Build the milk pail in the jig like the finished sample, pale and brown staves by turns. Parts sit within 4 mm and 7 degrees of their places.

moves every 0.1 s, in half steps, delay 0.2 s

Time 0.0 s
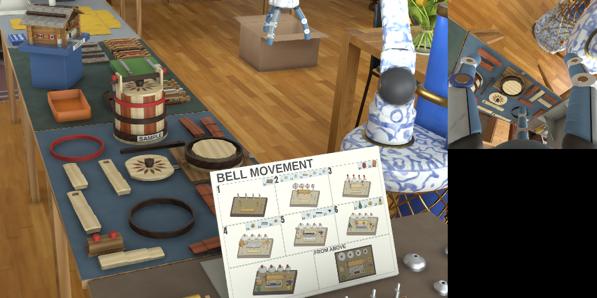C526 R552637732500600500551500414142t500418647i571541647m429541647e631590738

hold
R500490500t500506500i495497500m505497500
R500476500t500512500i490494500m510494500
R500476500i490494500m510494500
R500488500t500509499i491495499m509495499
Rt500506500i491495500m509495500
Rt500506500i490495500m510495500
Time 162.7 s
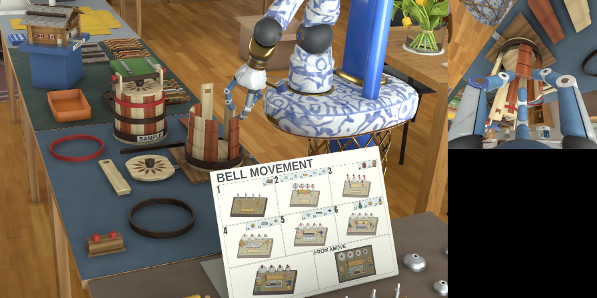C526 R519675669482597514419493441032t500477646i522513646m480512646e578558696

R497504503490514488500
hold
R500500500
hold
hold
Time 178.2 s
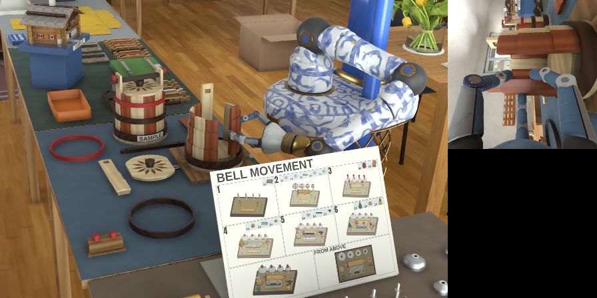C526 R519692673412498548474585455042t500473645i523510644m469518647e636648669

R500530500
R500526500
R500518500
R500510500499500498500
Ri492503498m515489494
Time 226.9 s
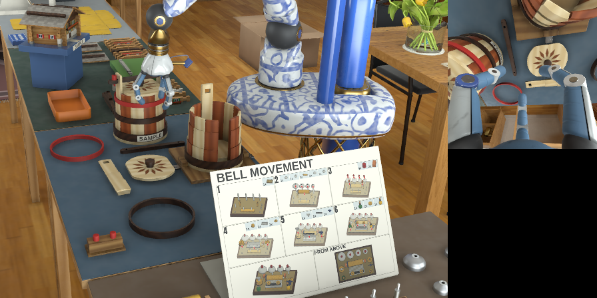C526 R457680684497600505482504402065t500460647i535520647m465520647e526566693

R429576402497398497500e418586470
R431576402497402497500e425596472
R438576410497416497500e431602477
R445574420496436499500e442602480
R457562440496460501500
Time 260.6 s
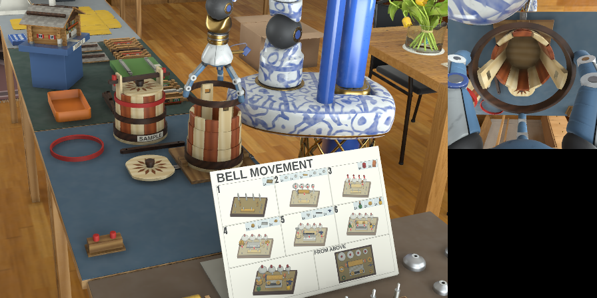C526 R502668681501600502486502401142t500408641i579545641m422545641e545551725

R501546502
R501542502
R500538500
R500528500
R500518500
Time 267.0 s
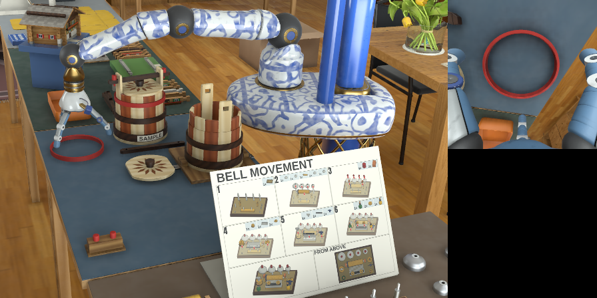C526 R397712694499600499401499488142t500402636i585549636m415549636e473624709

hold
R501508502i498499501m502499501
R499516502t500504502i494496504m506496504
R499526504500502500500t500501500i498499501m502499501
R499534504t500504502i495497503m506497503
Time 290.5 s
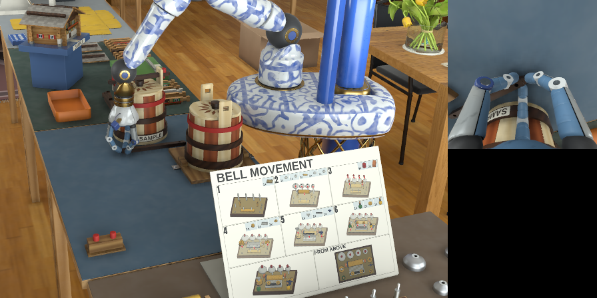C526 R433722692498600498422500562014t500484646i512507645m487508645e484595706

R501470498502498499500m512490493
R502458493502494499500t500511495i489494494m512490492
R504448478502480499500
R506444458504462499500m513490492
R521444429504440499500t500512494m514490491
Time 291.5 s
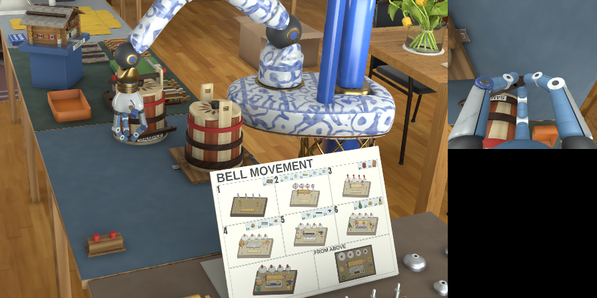C526 R441702673499600502401498513012t500484646i510506644m487508645e495584700

R598458402505446496500
R599458406503448497500i492496496
R602458409503448497500
R607460410505448496500
R610462413505452494500m513488491
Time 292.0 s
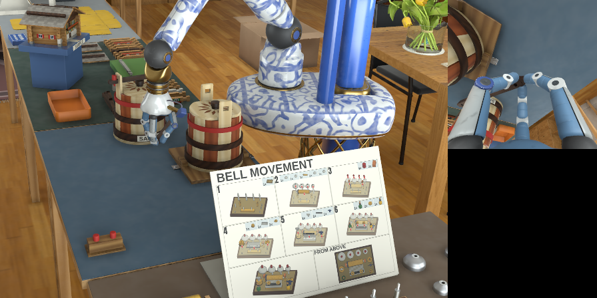C526 R465691647498600505408500461012t500484646i510506644m487507645e509577692

R611460417503454495500
R615460422503462497500
R618462425501470498500
R622466433501482498500
R623466445
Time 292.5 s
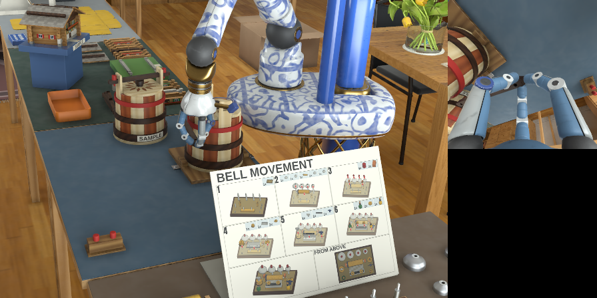C526 R494680625498600508432505427012t500484646i510506644m486507645e521575684

R618470463t499512494i493496497m514488491
R608478483
R577486500
R548492509
R523498508
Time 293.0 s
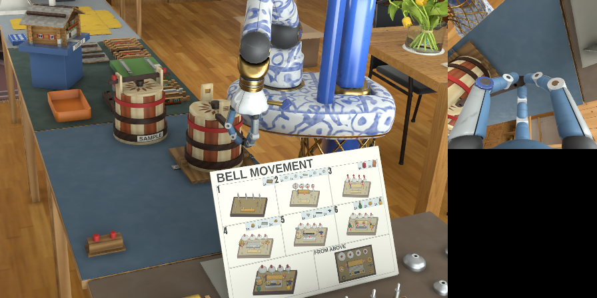C526 R524672613498600509439506421012t500484646i510506644m487507646e534573680

Rt499513494i494496497m514487490
hold
hold
hold
R497498503501498502500
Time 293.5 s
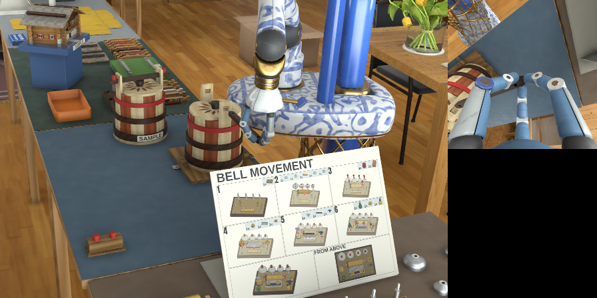C526 R531672614498600509438506421012t500484646i510506645m487507646e536572681

R493498506502496501500
R492496509503496503500t499513493i495497497
R492498509503498503500
R495498506
R497498503
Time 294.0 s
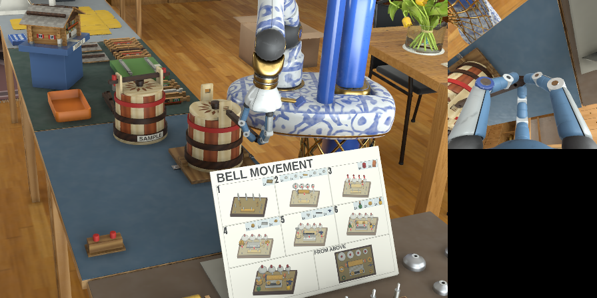C526 R530671615497599510440506420012t500484646i510506645m487507646e536572681

R499498502
R501500502
Rt499513494i496497498
Rt499513493
Rt499513493
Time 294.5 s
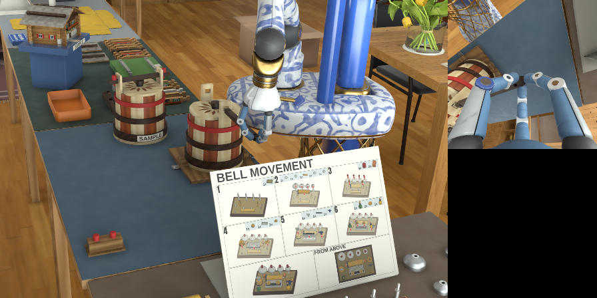C526 R529671616496599510440506420012t500485646i510506644m487507646e537571682

Rt499513493m514486489
Rt499512494
Rt499512494i497497499m514487490
Rt499510495i499499500m511488492
Rt499508496i500499500m509490494
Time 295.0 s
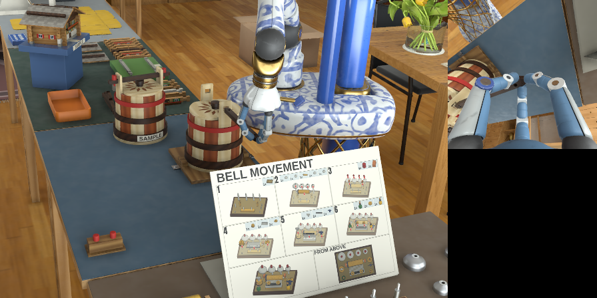C526 R529671616496599510440506420012t500484646i510506644m487507645e537571682

Rt499509496i499500500m510490493
R501500502t499510495
R499500504t499510495
R498500509
R496498514
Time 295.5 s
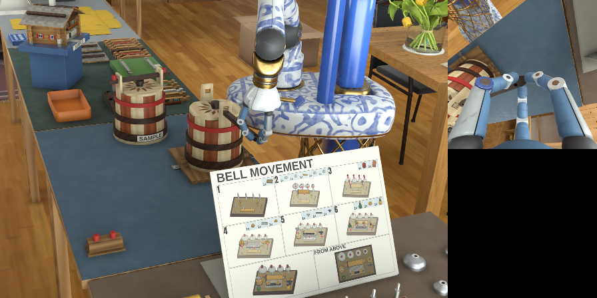C526 R529671616496599510440506420013t500484646i511506645m487507645e537571682

R496498514
R497498509
R497500505
R499500502
hold
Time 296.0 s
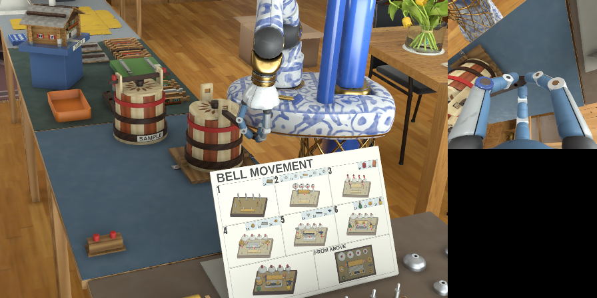C526 R528671619496599510440506420013t500484646i512506646m487508645e536570684

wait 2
R500500500
R501500496
R503498491
R505498488
R505498490
R504498493
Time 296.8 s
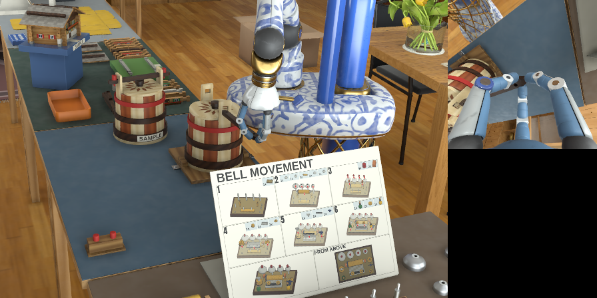C526 R529671617496599511440506420013t500484646i512506646m487508645e536570683

hold
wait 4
R498500501501500502500
R498500501502502501500
R498500499504504501500
R498500499505506503500
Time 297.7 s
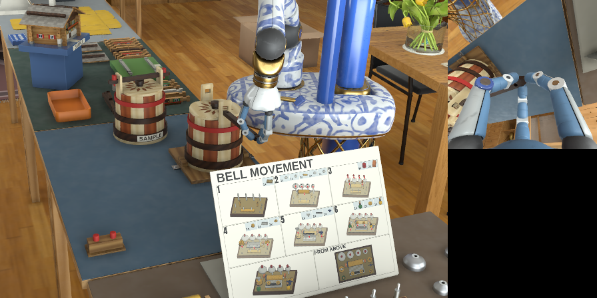C526 R529671616496599511440506420013t500484646i512506646m487508645e537571682

R498500499
R498498499502502501500
R498498501
R500500500
hold
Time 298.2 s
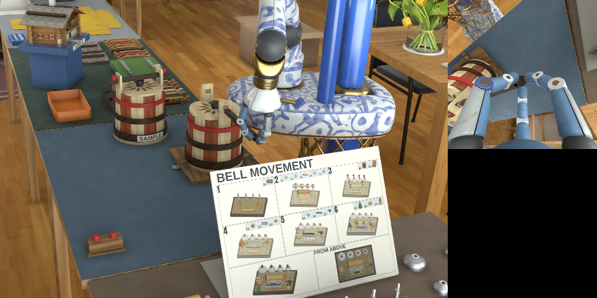C526 R529671616495599514437507422013t500484646i512506646m487508645e537572680

hold
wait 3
R499498504
R498498509
R497498511
R496498514
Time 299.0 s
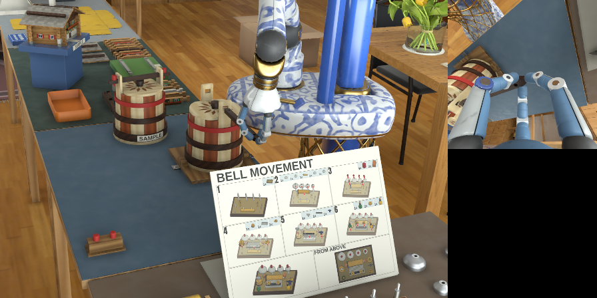C526 R529671616495599514437508423013t500484646i512506646m487508645e537572680

R496500516
R496500514
hold
R499498502t499509496i497499499m509489494
hold
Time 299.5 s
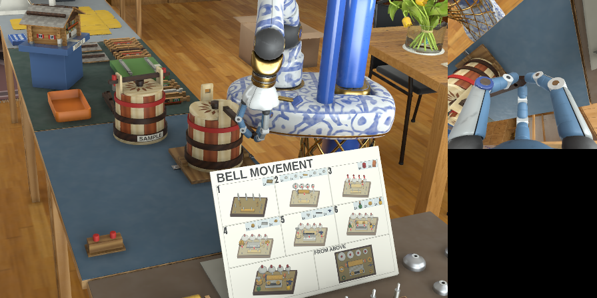C526 R528671619495599514437508423013t500484646i512506646m487508645e537571682

hold
hold
R496500507
R492500517
R487500533
R482500545
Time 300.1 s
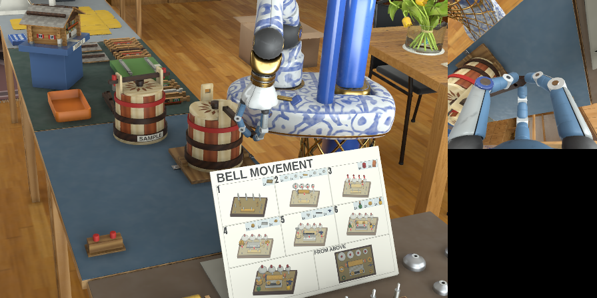C526 R527671621495599514437508422013t500484646i511506646m487508646e537570683

R478500552
R479500554502502499500
R479498554
R479498554
R477500555
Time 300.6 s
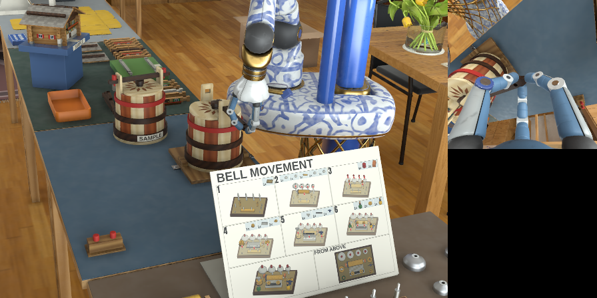C526 R522671633495599514437508423013t500484646i511506646m487508646e536565690

R479500554
R481500547502500501500
R485498540
R489500526
R494500514
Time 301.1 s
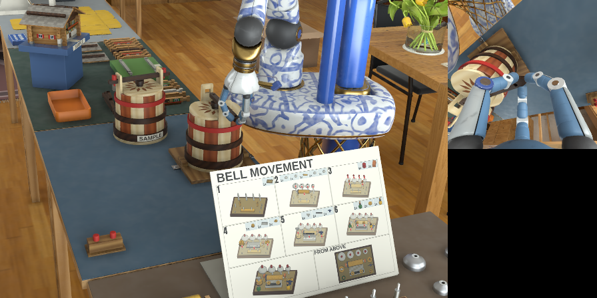C526 R517671646494599515437508423013t500484646i511506646m487507646e536560699

R497500505
hold
hold
hold
hold
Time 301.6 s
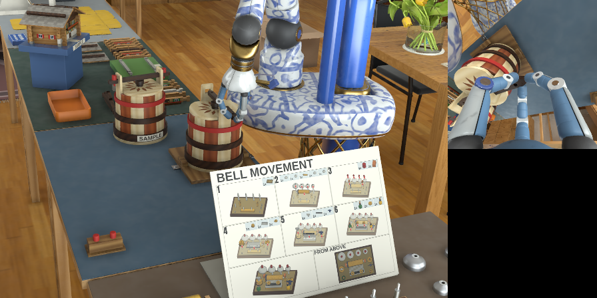C526 R516671649494599515437508423013t500484646i511506646m487507646e536559701

hold
hold
hold
R500498500500498500500
R500498500500496500500
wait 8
R499498504
R496498507
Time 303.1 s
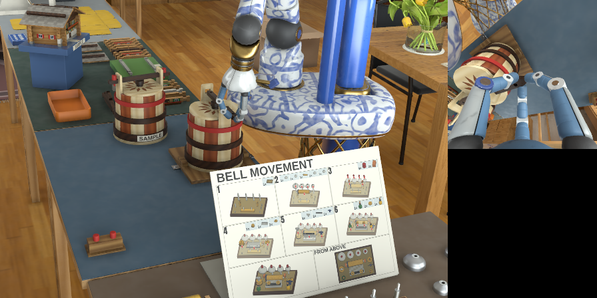C526 R516671648494599515438508422013t500484646i511506646m487507646e536559701

R495500510t499509496i498498498
R495500512
R495500512
R495498512
hold
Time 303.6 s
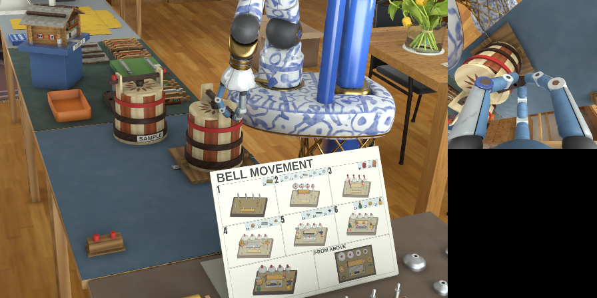C526 R515671651494599515438508422013t500484646i511506645m487507646e536559703

hold
R500500500
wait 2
R499500502
R498500507
R494500514
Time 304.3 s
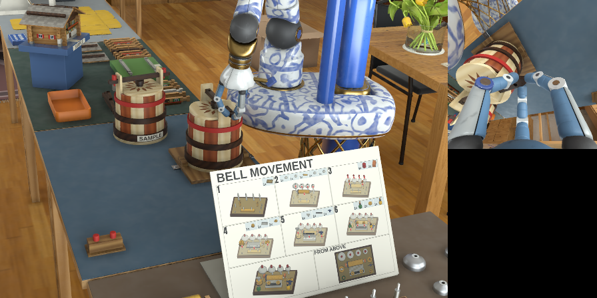C526 R514671652494599515438508422013t500484646i511506645m487507646e537558704

R492500521
R491500526
R491500526
R494500521
R494498514
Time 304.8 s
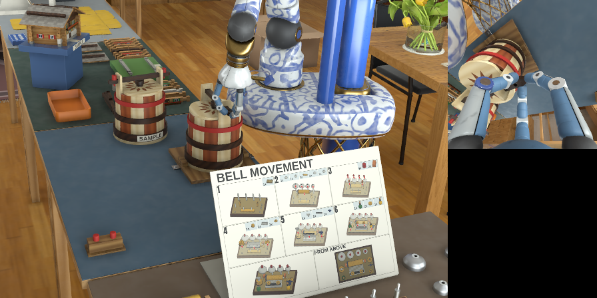C526 R513671656494599515438508422013t500484646i511506645m487507646e537557706

hold
hold
hold
hold
hold
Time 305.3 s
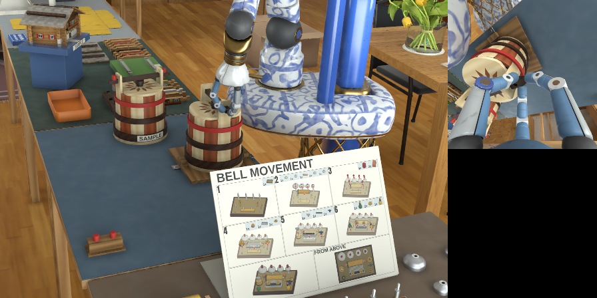C526 R511671659494599515438508422013t500484646i511506645m487507646e537556708

Rt500505498i499500500m505495497
Rt500499500i499500500m501500500
Ri501500500m499500500
Rt500498500i502501500m498500500
Rt500498500i503501500m498501500
Rt500498500i503502500m498501500
Rt500497500i503502500m497502500
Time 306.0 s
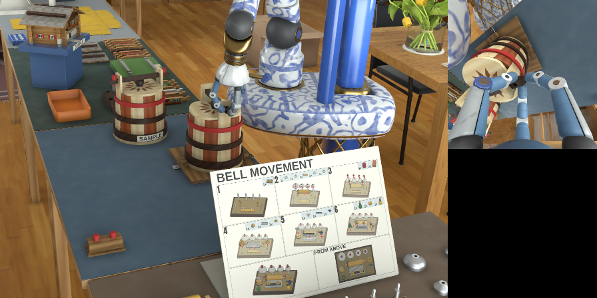C526 R511671659494599515438508422017t500482646i512507645m485508646e537556708

Ri504503500m497502500
Rt500498500i504503501m497502500
Ri504502501
R500498500t500499500i503502501
R501494498
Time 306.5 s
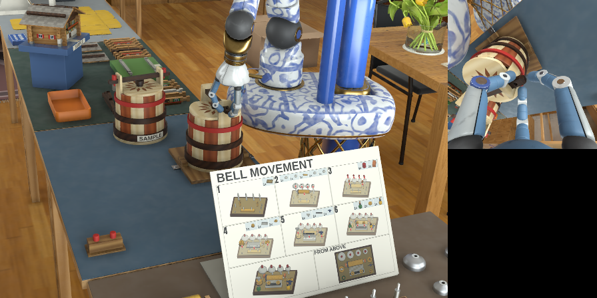C526 R511671659494599515438508422026t500478646i517510646m481511646e537556708

R503482495
R503468491
R503454491
R503438489
R502430493
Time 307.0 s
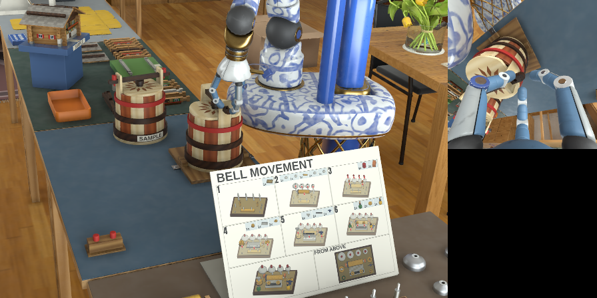C526 R512666657494599515438508422029t500478646i520511646m481511646e538556709

R503432497
R502446499
R499462498
R498478501
R500490500
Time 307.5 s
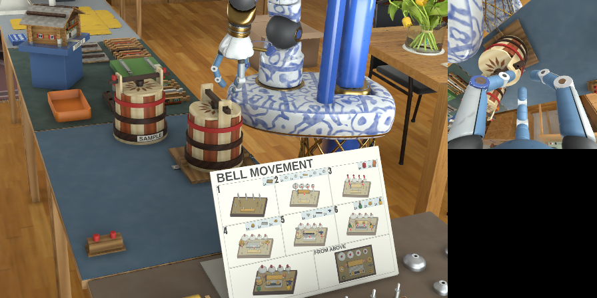C526 R513650656494599515438508422029t500478646i520511646m481511646e542553715

hold
hold
hold
B500501503
B500505511
B500511522
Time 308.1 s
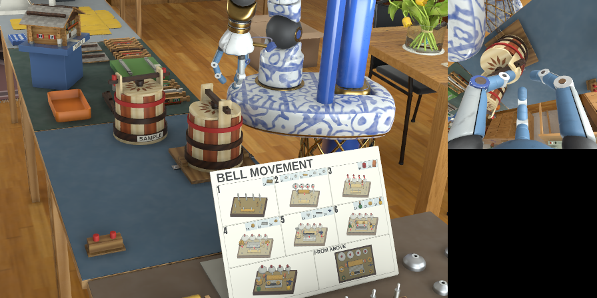C526 R513648656494599515438508422029t500478646i520511646m481511646e543553716

B500518535
B499524546
B499528556
B498532564
B498535572
